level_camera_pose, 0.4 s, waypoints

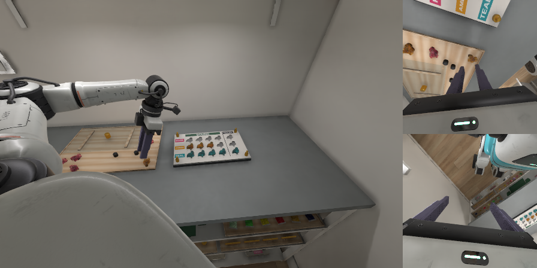R 321 103 -81, 0 100 0, -73 0 68, 128. L -228 422 411, -34 92 -20, 50 0 -87, 33. Base. Head 43 39. Camera 486, 0 63 78, 100 0 0
R580526230500600500427500568128 L443605353466592480550500413033 B500500500 E500500

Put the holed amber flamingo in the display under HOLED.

L440602374478597497512500401033
